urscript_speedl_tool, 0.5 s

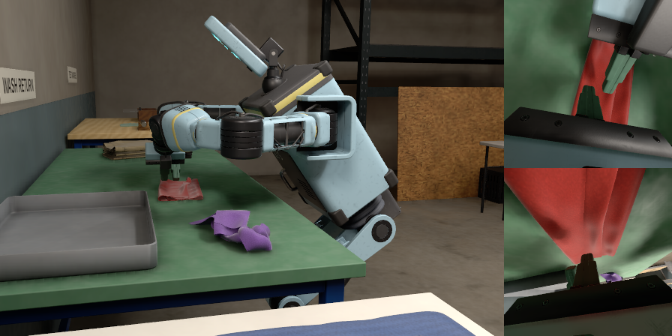R -234 283 1513, 14 79 -59, 97 0 23, 0. L -264 277 1481, -14 80 59, 98 1 22, 0. Base. Camera 339, 0 17 99, 100 -1 0

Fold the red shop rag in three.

speedl(in_tool([-0.006, -0.007, 0.059, 0.00, 0.00, 0.00]), a=5) # right
rq_move(254) # right
speedl(in_tool([-0.014, -0.005, 0.036, 0.00, 0.00, 0.00]), a=5) # left
rq_move(255) # left
set_base([0.000, 0.000, 0.000])
